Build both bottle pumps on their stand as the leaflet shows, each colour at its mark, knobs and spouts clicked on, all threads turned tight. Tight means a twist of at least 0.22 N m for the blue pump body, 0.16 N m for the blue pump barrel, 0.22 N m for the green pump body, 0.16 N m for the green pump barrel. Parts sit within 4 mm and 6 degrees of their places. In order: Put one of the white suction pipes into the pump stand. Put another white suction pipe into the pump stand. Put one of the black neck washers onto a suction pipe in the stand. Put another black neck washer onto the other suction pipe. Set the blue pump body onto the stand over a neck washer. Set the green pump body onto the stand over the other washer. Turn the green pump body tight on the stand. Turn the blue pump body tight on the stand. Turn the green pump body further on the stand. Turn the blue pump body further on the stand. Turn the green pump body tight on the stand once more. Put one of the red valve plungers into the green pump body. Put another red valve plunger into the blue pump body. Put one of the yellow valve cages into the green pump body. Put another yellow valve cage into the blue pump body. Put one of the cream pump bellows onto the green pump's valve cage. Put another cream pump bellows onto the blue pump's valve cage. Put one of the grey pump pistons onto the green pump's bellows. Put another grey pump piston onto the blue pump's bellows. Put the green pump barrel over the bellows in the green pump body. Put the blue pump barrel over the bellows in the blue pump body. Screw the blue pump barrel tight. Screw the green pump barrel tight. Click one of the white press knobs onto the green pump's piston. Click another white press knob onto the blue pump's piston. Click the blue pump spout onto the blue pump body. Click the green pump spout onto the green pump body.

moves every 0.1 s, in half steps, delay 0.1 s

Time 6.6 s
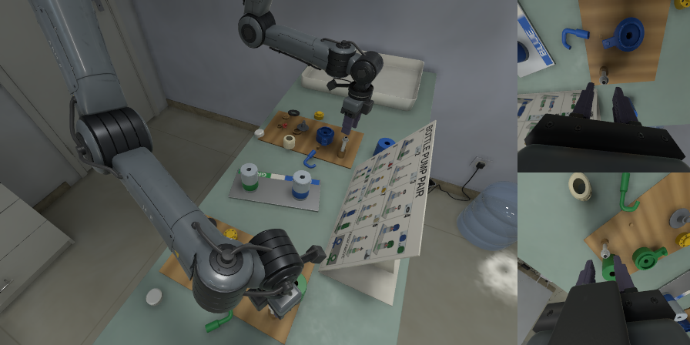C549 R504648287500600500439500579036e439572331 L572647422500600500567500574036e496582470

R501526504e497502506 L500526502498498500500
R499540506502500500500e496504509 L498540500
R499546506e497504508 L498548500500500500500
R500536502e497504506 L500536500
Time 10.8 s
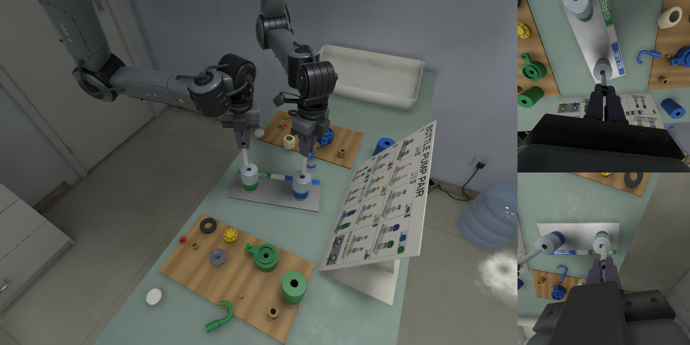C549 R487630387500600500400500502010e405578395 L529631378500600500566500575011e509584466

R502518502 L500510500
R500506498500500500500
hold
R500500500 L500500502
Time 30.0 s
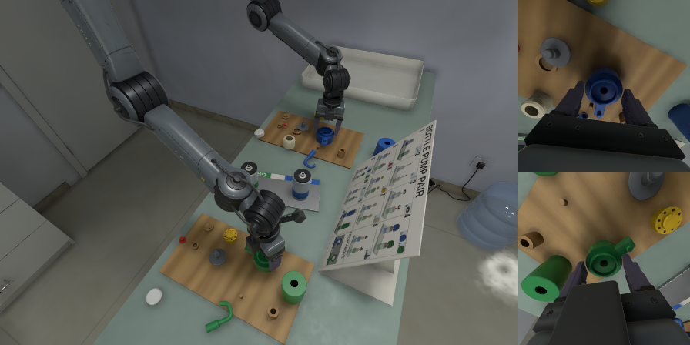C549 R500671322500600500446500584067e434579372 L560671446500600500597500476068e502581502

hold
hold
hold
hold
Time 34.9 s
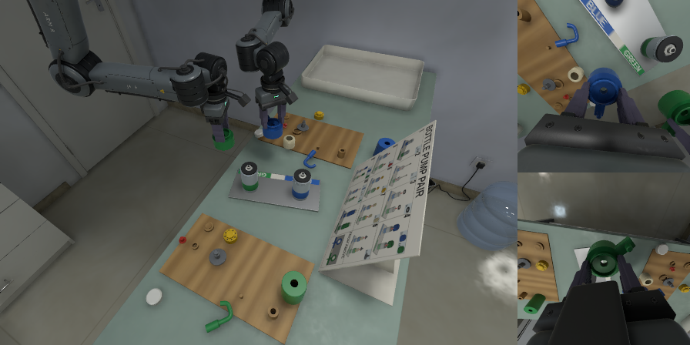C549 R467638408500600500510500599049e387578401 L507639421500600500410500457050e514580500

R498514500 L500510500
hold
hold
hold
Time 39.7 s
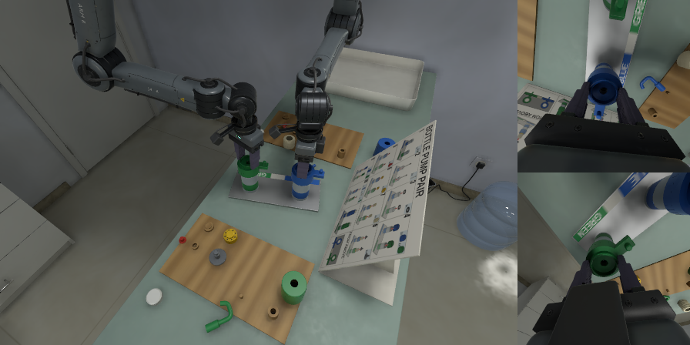C549 R487648387499600500565501424049e401577404 L529648378500600500535500594050e561579461

R505502497498606498500 L502504498500608500500
R505502497498606498500 L502504498500608500500
R503502496498608498500 L500504498498606500500
R503502494498608498500 L500504498498606500500
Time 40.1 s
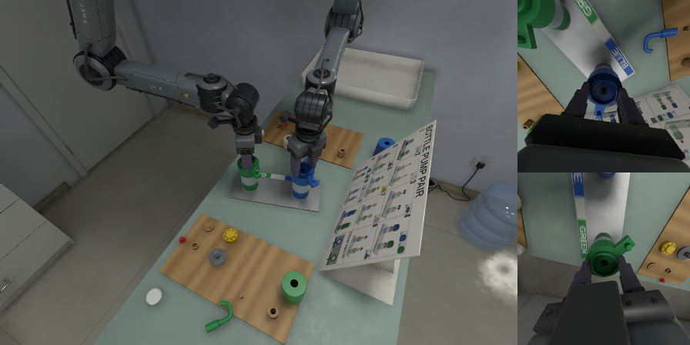C549 R487648387499600500490500401049e401577406 L529648378500600500592500539050e561579462

R503502494498608498500 L500504498500608500500
R501502494498608500500 L500504498500608500500
R501502496498606500500 L500504498500606500500
R501502496498606500500 L500504498500606500500
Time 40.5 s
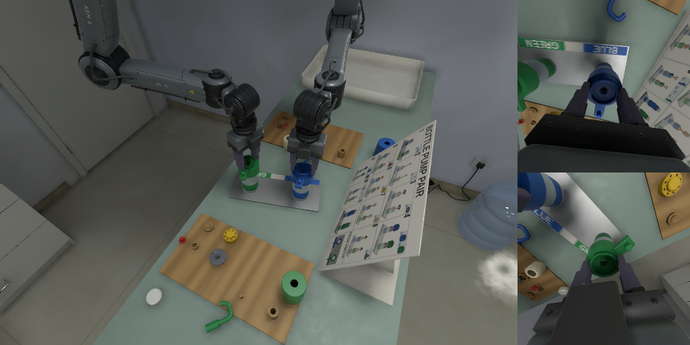C549 R487648387500600501427500432049e403577407 L529648378500600500595500469050e562579460

R499502496498608500500 L500502498500608500500
R499502496498608500500e529510507 L498502498500608500500
R499502496498608500500 L498502498500606500500e503508470
R498502498500606500500 L498502500500606500500
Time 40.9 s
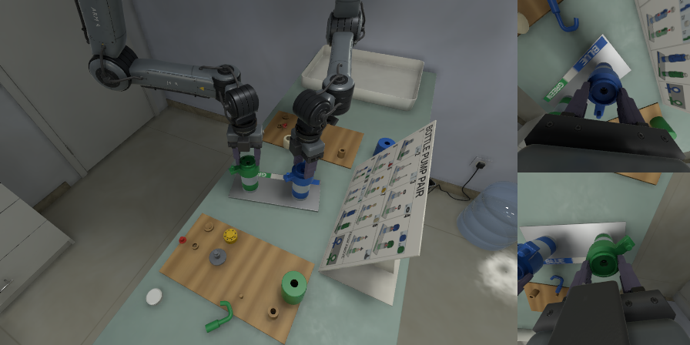C549 R487648387500600500401500517049e407579408 L529648378500600500533500406050e561580457

R498502498500606500500e523504517 L498502500500608500500
R498500500500608500500e511502508 L498502500500608500500
R498500500500608500500e505500505 L498502500500606500500e511502484
R498500500500606500500e502500502 L500502500500606500500e509498498
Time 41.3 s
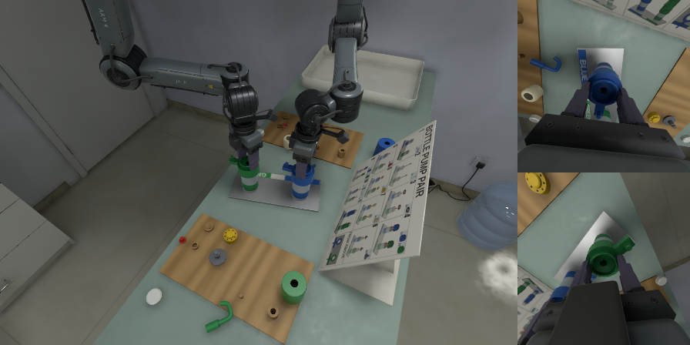C549 R487649387500600500445500584049e412580411 L529648378500600500453500412050e561582450

R498500502500606500500e500500498 L500502500500606500500e506500501
R500500502500604500500e498500498 L500502502500602500500e506500501
R500500502500584500500e498500498 L500502502500582500500e506500501
R500500502500560500513e500500498 L500502502500560500512e506500501
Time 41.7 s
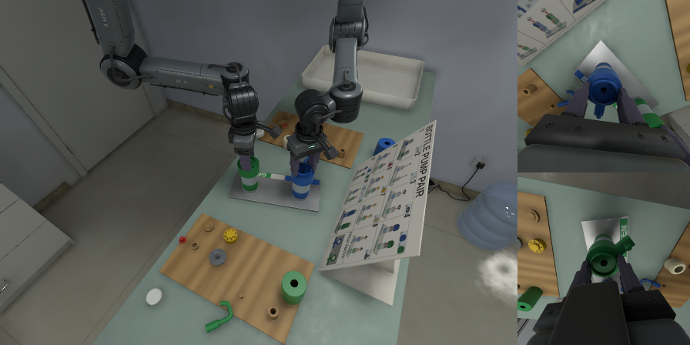C549 R487649387500600500521500598049e412580411 L529649378500600500404500470050e562582450

R500500502500532500500 L500502502500532500500
L500502502500510500500
hold
R500500500500496500500 L500500498500496500500
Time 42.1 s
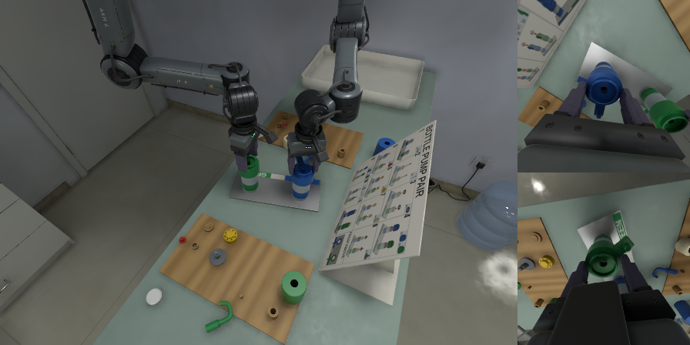C549 R487649388500600500540500591062e413580412 L529649379500600500400500491062e562582450

R500500498500476500500 L500498498500476500500
R500500500500452500500 L500500500500452500500
R500500500500424500500 L498500500500426500500
R500500500500402500500 L500500500500404500500
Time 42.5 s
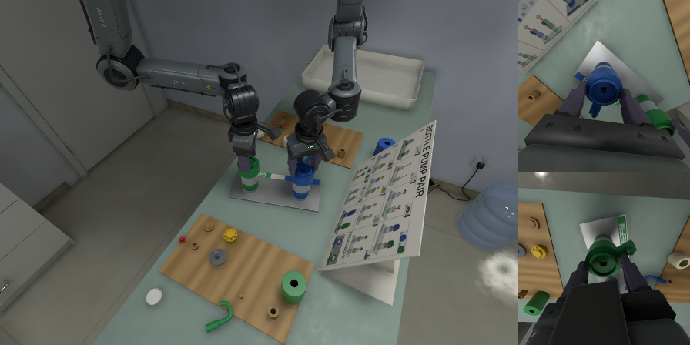C549 R487649388500600500515500599062e411580410 L529649379500600500406500465062e562581452

R500500500500392500500 L500500500500396500500
R500500500500392500500 L500500500498396498500
R500500500500394500500 L500500500498396498500
R500500500502392500500 L502500500500396500500
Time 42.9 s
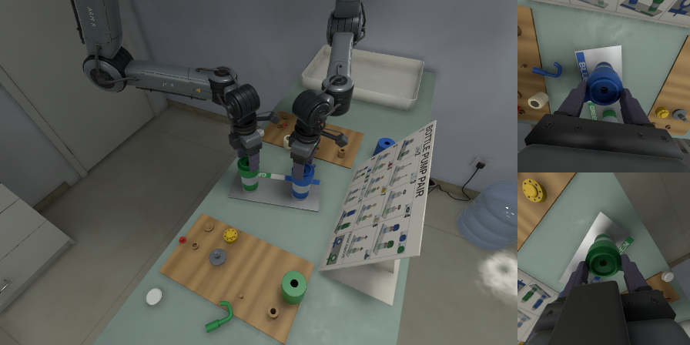C549 R487649388499600499445500584062e405578406 L529649379500600500451500413062e561580457

R500500500502392500500 L500500500500394500500
R500498502502394498500 L500500500498394500500
R500500500500392498500 L502500500498396500500
R500500502500392500500 L500500500500396500500
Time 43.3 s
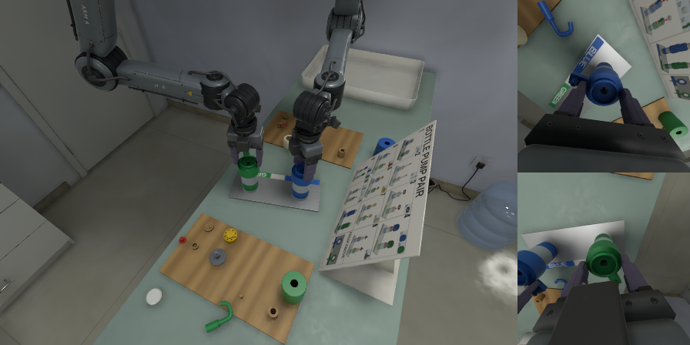C549 R487649388500600500400500505062e402577406 L529649379500600500540500408062e562579460

R500500500500392500500 L498500500500396500500
R500500498500394500500 L500500500500396500500
R502500502502394500500 L502500500500396500500
R500500500502392500500 L498500500500396500500
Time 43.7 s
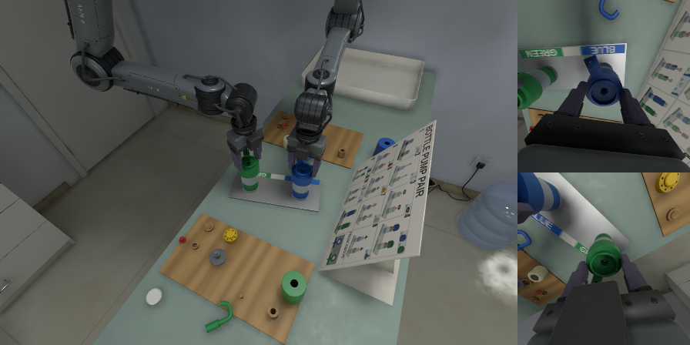C549 R487649388500600499430500429062e400576404 L529649379500600500594500466062e562579462

R500500500500392500500 L500500498500394498500
R500500500500394500500 L500500500500396500500
R500500498500394500500 L500500500500396500500
R502500502500392500500 L500500502500396500500
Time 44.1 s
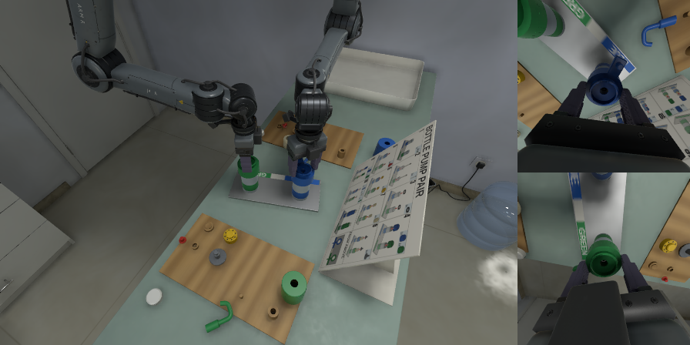C549 R487649387500600500496500400062e401577404 L529649378500600500593500536062e561579461

R500500500500392502500 L500500498500396498500
R500500500500392502500e525510484 L500500498500394498500
R500500500502392500500 L502500498500394500500
R500500498502394500500 L500500500500396500500
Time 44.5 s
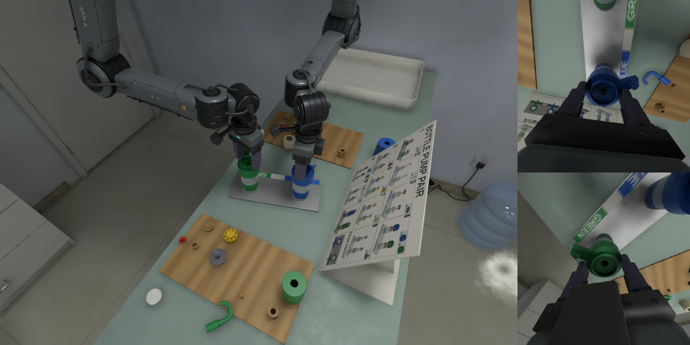C549 R487649388500600499579500438062e404578400 L529649379500600500527500596062e559580458

R500502502500394500500 L498500500500396500500e476506477
R500502500500392500500e515504476 L500500500500396500500e479504482
R498500498500392502500e508502503 L500500500500396498500e494502491
R501500504502392500500e503500507 L502500502500396498500e501500494
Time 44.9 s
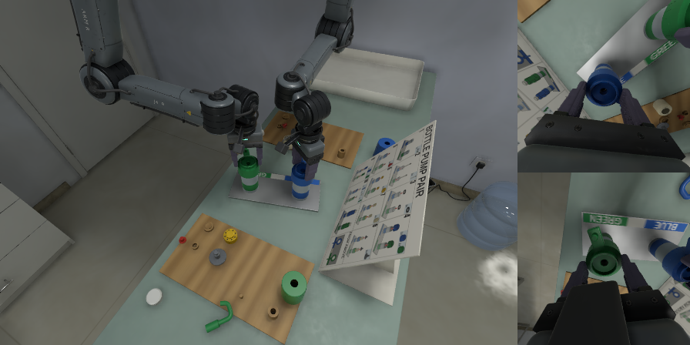C549 R487649387500600499599500517062e408580394 L529649378499600500448500586062e554582454

R502500502500392500500e500500502 L502500500500394500500e498500498
R500500498500396500500e500502498 L498500498500398500500e500502500
R500500500500416500500e500500502 L500500500500418500500e502500498
R502500500500440500470 L502500500500442500470e502500500
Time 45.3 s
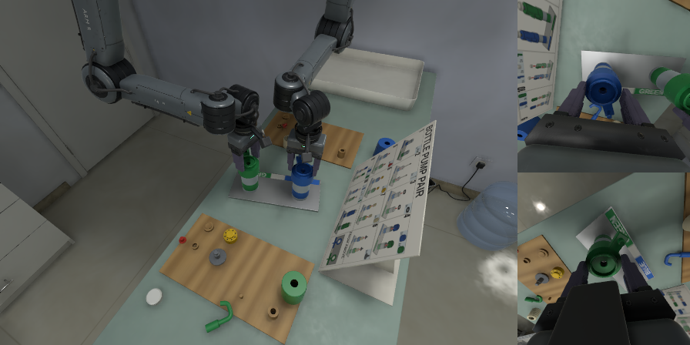C549 R487649388500600500556500583062e409580395 L529649379500600500403500525062e553582454

R498500500500468500500 L500500500500468500500
R500500498500490500500
hold
hold
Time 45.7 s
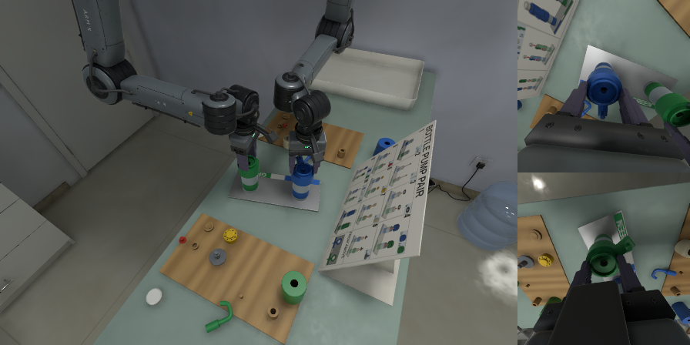C549 R487649387500600500538500593049e409580395 L529649379500600500400500505052e554582453

hold
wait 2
R500500502500524500500 L500500500500524500500
R500500502500550500500 L500500500500550500500
R502500502500576500500 L500502500500576500500
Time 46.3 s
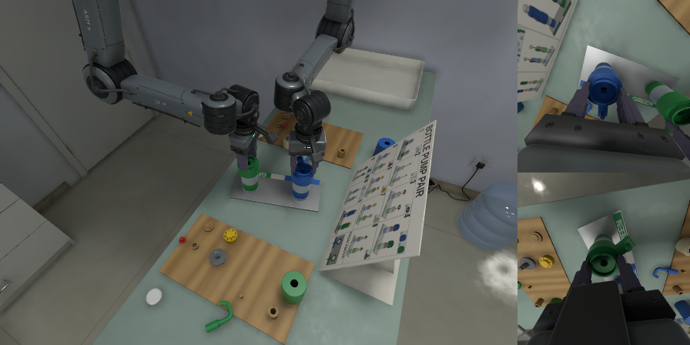C549 R487649387500600500545500589049e409580395 L529649379500600500401500512050e554582454

R502502502500598500500 L500502500500598500500
R502502502500608500500 L500502500500608500500
R502502502500610500500 L500502500500608500500
R500502502500610500500 L500502500500608500500
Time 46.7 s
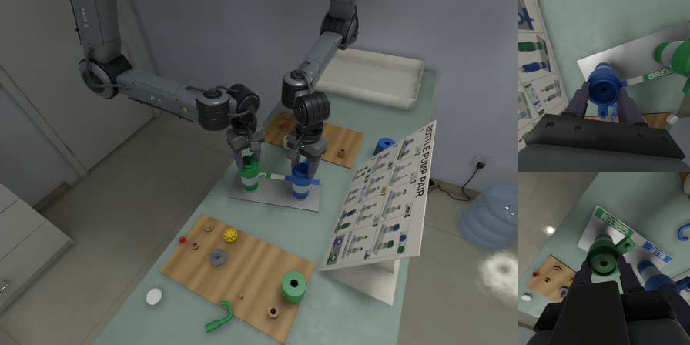C549 R487649387500600499592500540049e405579400 L529649378500600500432500574050e558581457

R500502502500610498500 L500502500500608500500
R502502502500610498500 L500502500500608500500
R502502502500610498500 L500502500500608500500
R502502502500610498500 L500502500500606500500
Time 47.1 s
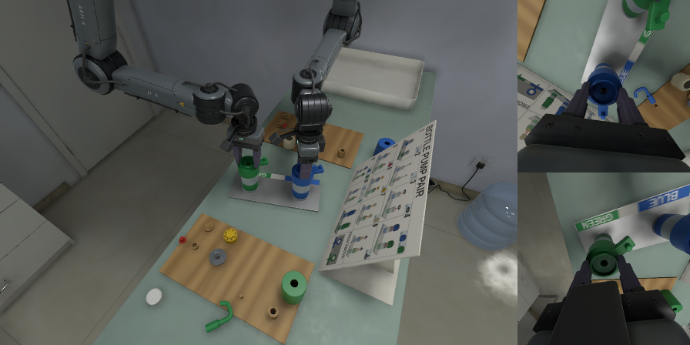C549 R487649387499600499591500458049e402577402 L529649378500600500510500600050e560580460

R502502502500610498500 L500502500500608500500
R502502502500610498500 L500502500500608500500
R502502502500610498500 L500502500500608500500
R502502502500610498500 L500502500500608500500
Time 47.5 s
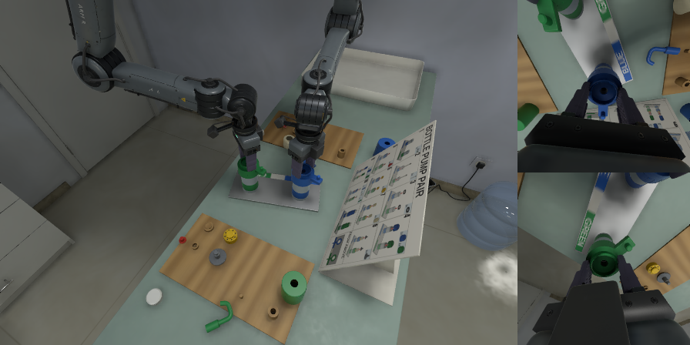C549 R487649387499600500529500404049e401577405 L529649378500600500581500559050e561579461

R502502502498610498500 L500502500500606500500
R500502502498608498500 L500502500500606500500
R500502502500610500500 L500502500498608500500
R500502502500610500500 L498502500500608500500
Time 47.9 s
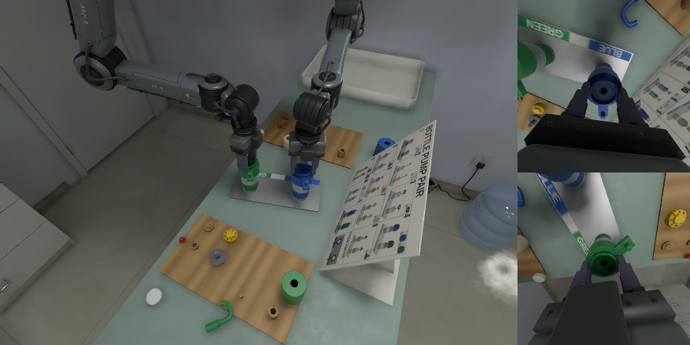C549 R487649387500600500449500414049e401577406 L529649378500600501598500480050e562579461

R500502502500610500500e523506510 L500502500500608500500e502506478
R500502502500610500500 L500502500500608500500
R502502502500610500500 L500502500500608500500
R502502502500610500500 L500502500500608500500
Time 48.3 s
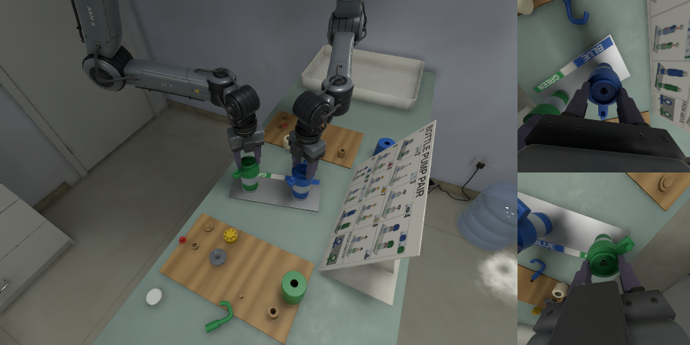C549 R487649387500600500402500481049e405578407 L529649378500600500550500413050e562580457

R500502502500610498500 L498502500500606500500
R500502502500610498500 L500502502500606500500
R500502502500608500500e527502531 L500502502500608500500e515502476
R500502502500610500500e512500521 L500502502500608500500e510500488
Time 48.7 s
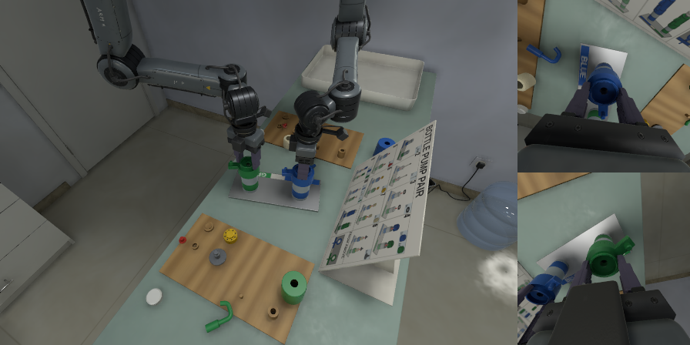C549 R487650387500600500420500561049e412580412 L529649378500600500470500405050e564582450

R500502502500610500500e504498513 L500502502500608500500e505500497
R500502502500610500500e499500506 L500502502500608500500e502500498
R500502502498606500500e501500508 L500502502500604500500e502500498
R500502502498586500500e501500506 L500502502500584500500e502500502
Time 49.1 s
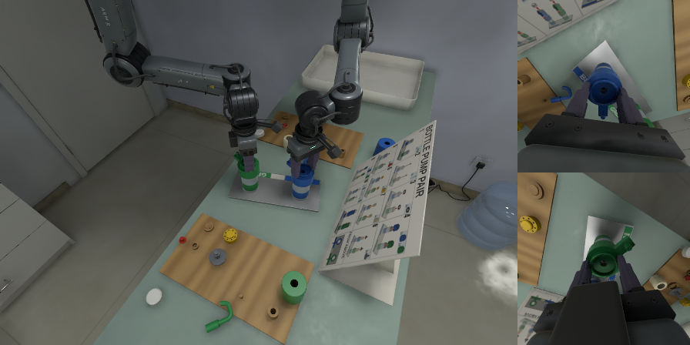C549 R487650387500600500493500600049e414580414 L529650378500600500409500460050e565581448

R500502502500560500513e501500506 L500502502500560500513e502500502
R500502502500532500500 L500502502500532500500
hold
hold
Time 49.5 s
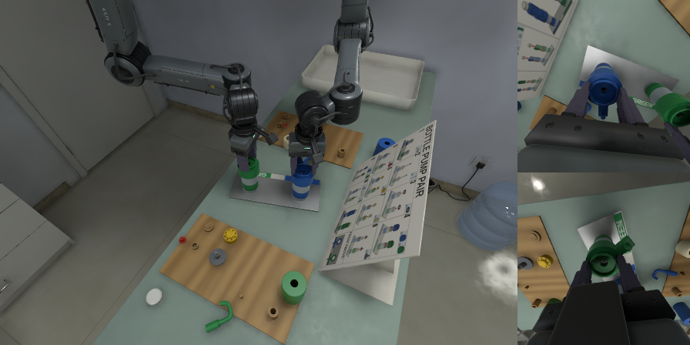C549 R487650387500600500540500592049e414580415 L529650378500600500400500507050e565582449

hold
L500500500500500500500
hold
hold
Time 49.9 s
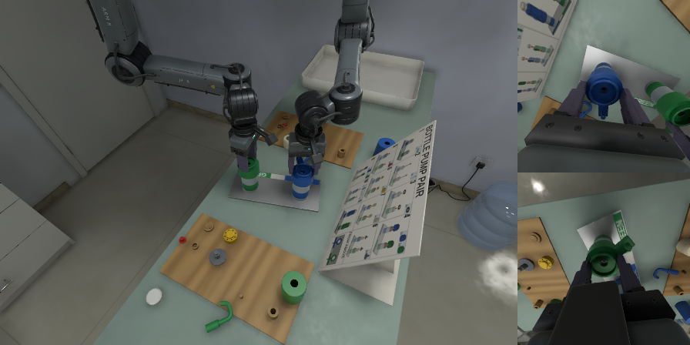C549 R487650387500600500541500591051e414580415 L529650379500600500400500507063e566582448

R502500500498496500500 L500498500500496500500
R502498500498476500500 L498498498500476500500
R500500500500450500500 L498500500500452500500
R498500498500424500500 L500500500500422500500
